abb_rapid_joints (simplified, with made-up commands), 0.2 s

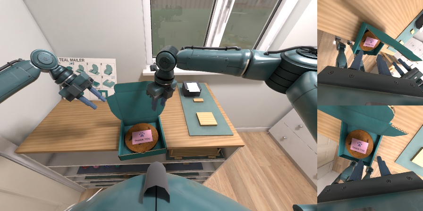R joints 98 19 -96 91 97 -78 31, 475 -6 1081, 6 14 -99, 64 -76 -7, 40. L joints 70 59 -61 91 108 -87 53, 482 251 1095, -2 -53 -85, 38 -79 49, 40. Torso joints 487. Base. Camera 112 -2 1421, 73 -1 -68, -1 -100 0
T_ROB_R: MoveAbsJ [97.6,19.1,-95.6,90.6,96.5,-78.4,31.2], v10, fine, tool0;
T_ROB_R: g_MoveTo 40.1;
T_ROB_L: MoveAbsJ [70.3,58.8,-61.1,91.0,108.5,-86.6,52.7], v10, fine, tool0;
T_ROB_L: g_MoveTo 40.0;
Set_torso [487.5];
Set_base [0.0,0.0,0.0];

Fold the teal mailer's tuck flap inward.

T_ROB_R: MoveAbsJ [98.5,21.4,-92.6,90.1,98.6,-80.1,19.4], v150, fine, tool0;
T_ROB_L: MoveAbsJ [71.1,58.5,-60.1,89.9,112.1,-86.9,61.8], v100, fine, tool0;
Set_base [0.1,-0.2,0.0];
